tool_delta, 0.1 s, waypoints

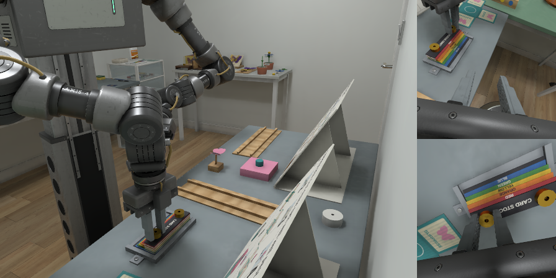R -131 436 565, -1 100 0, 64 0 77, 23. L -189 355 791, -25 57 -78, -95 0 30, 38. Base. Camera 487, -1 37 93, 100 3 0

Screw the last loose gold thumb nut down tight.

R500500500500500510509 L501500500500500500500 B500500500
